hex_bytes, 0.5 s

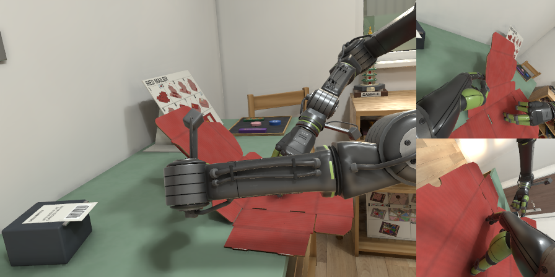R 154 338 808, -45 88 16, -42 -5 -90, 96, tips 14 -15 122, 23 107 124, 6 106 126, -10 40 66, -21 38 60. L 4 257 666, 66 35 67, 75 -18 -64, 0, tips 33 -78 94, 30 -114 120, 6 -40 64, -10 -38 59, -22 -37 54. Base. Camera 1132, -2 25 97, 100 10 0

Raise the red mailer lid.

8008008008008008000BF8178378107F97D180C80080080080080080080080080081A8118017D3817804FFF8008008007F782180E800800800800800800800800800800800800
